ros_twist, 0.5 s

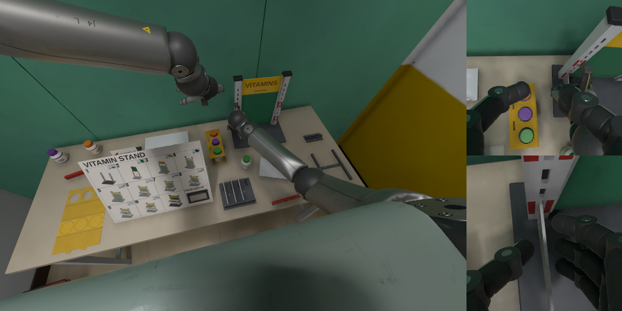R 729 -185 82, 55 -17 -82, -12 -98 13, 16, tips 0 -18 145, 23 16 147, 0 15 146, -23 16 146. L 664 -52 372, 68 -19 -70, -15 -98 12, 25, tips 0 22 145, 23 -102 129, 0 -20 147, -23 -102 129. Base. Camera 125 -17 785, 52 -12 -84, -23 -97 0

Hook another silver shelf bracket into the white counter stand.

right_twist: {linear: {x: -0.138, y: 0.033, z: 0.089}, angular: {x: 0.02, y: -0.01, z: 0.05}}
right_gripper: {position: 0.016}
right_thumb: {thumb_x: 0.000, thumb_y: 0.000, thumb_z: 0.000}
right_index: {index_x: 0.000, index_y: 0.000, index_z: 0.000}
right_middle: {middle_x: 0.000, middle_y: 0.000, middle_z: 0.000}
right_ring: {ring_x: 0.000, ring_y: 0.000, ring_z: 0.000}
left_twist: {linear: {x: 0.000, y: 0.000, z: 0.000}, angular: {x: 0.00, y: 0.00, z: 0.00}}
left_gripper: {position: 0.025}
left_thumb: {thumb_x: 0.000, thumb_y: 0.000, thumb_z: 0.000}
left_index: {index_x: 0.000, index_y: 0.000, index_z: 0.000}
left_middle: {middle_x: 0.000, middle_y: 0.000, middle_z: 0.000}
left_ring: {ring_x: 0.000, ring_y: 0.000, ring_z: 0.000}
cmd_vel: {linear: {x: 0.000, y: 0.000}, angular: {z: 0.000}}
